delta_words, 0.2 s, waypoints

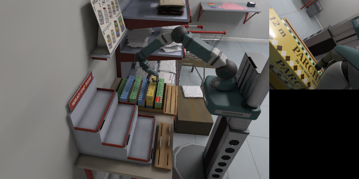R 136 858 1150, -6 96 -27, 98 0 -21, 27, tips 15 17 124, 15 74 126, 6 44 73. Base. Camera 1845, 0 62 78, 100 1 0

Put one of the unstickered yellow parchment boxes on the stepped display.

R up 13 tipaway 0 close 16t501514498i501488498m500500497 B500500500
